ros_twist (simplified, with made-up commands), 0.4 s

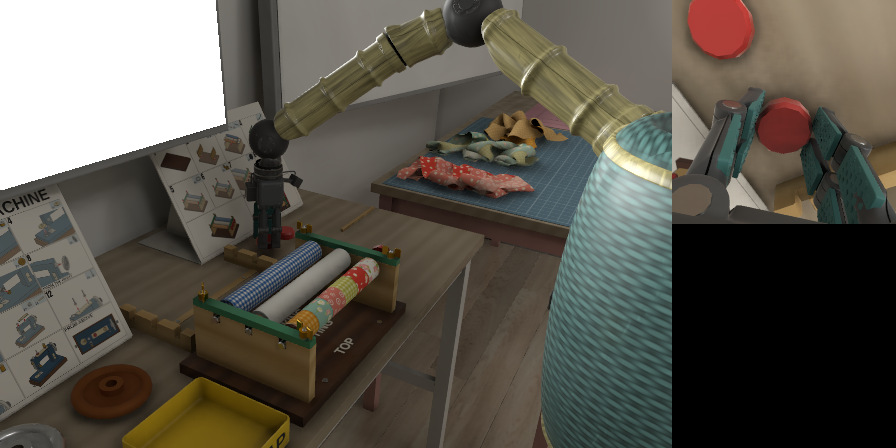R 877 -109 778, 2 1 -100, -80 60 -1, 45. Base. Camera 19 851 1394, 52 -75 -41, -81 -58 4

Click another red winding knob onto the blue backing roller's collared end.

twist: {linear: {x: -0.046, y: -0.001, z: 0.032}, angular: {x: 0.21, y: -0.67, z: 0.60}}
gripper: {position: 0.036}
cmd_vel: {linear: {x: 0.000, y: 0.000}, angular: {z: 0.000}}
